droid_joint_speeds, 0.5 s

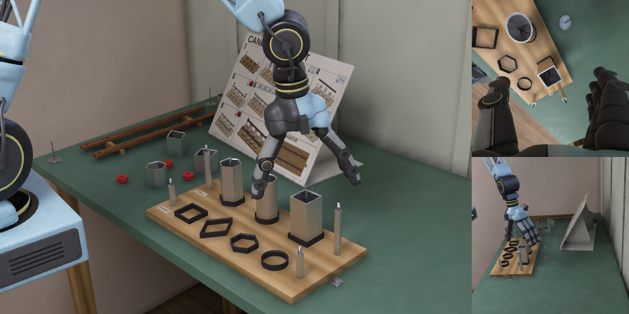R joints -16 25 -37 122 26 34 -14, 599 -150 153, 10 -4 -99, 90 -42 11, 152, tips 0 -92 176, 30 90 178, 0 90 178, -30 90 178. Torso joints 518. Base. Camera -111 -983 719, 50 75 -43, 82 -57 -5

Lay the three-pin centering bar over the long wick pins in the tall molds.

[-0.27, -0.14, 0.14, -0.01, -0.41, 0.08, 1.03, 0.18, 0.000, 0.032, 0.001, 0.000, -0.035, 0.001, 0.000, -0.034, 0.001, 0.000, -0.035, 0.001, 0.001, 0.000, 0.000, 0.000]
